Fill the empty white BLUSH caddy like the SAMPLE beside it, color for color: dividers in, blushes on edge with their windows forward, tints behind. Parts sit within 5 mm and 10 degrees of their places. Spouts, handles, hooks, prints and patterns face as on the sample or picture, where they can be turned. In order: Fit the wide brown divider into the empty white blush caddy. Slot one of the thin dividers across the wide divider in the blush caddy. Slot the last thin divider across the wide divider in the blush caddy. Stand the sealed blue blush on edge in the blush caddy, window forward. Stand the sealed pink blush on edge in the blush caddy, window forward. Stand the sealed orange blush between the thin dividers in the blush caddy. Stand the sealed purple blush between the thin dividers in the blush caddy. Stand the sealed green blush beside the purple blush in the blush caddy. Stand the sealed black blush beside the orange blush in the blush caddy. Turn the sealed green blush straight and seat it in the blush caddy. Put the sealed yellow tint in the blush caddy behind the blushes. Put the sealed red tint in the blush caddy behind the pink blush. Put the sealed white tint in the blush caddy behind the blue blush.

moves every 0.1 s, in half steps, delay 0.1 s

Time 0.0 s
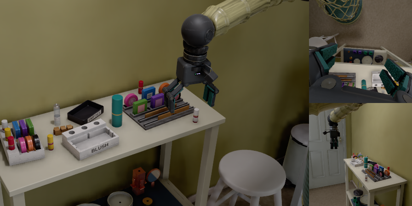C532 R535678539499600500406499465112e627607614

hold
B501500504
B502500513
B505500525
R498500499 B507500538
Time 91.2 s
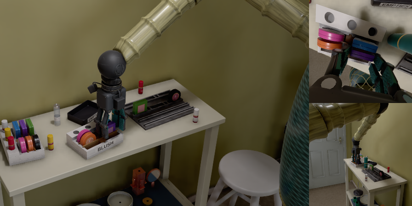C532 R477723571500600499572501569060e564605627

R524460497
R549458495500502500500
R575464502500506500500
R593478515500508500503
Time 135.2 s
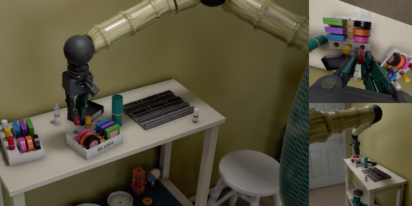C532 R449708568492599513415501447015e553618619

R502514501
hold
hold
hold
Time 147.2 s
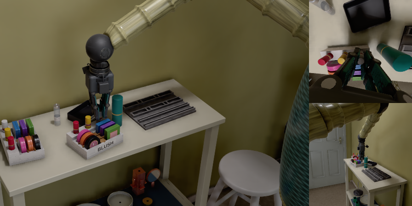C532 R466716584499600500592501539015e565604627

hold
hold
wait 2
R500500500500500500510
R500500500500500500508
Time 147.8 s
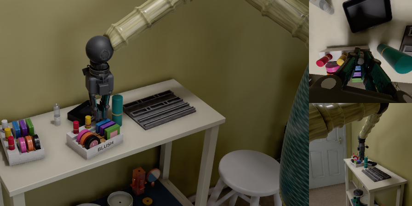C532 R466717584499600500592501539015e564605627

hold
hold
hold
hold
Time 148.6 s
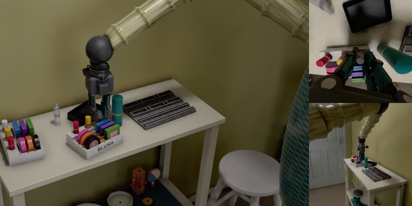C532 R466717585499600500592501539023e564605627

R500486500
R498470499
R500450497
R501436496500500500540
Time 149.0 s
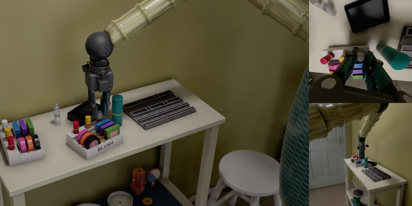C532 R466713584499600500592501539023e565603627

R499422489500500500540
R498418477501500498540
R496434465501500498540
R496458459498500499540
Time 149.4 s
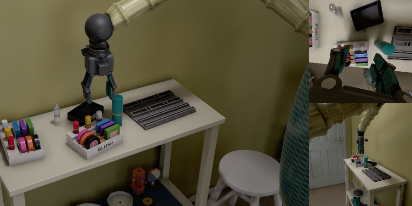C532 R466698582499600500592501539064e568595626

R496484468498500499535
R499504483500500500500
R499508492
hold
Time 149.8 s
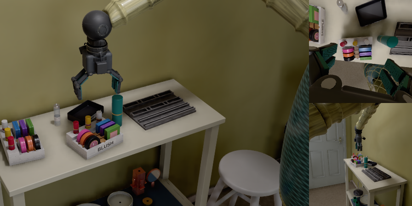C532 R465694575500600500592501539112e567593622

hold
hold
hold
hold
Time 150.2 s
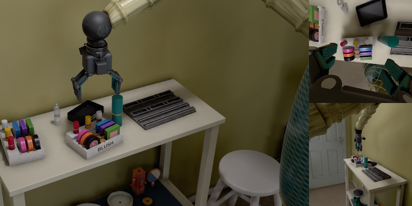C532 R465694575499600500592501539112e567593622

R500500500
hold
hold
hold
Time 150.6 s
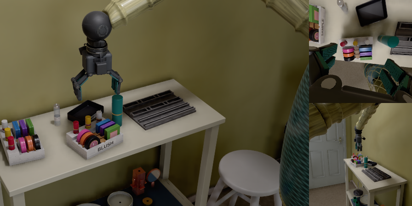C532 R465694575499600500592501539112e567593622

done
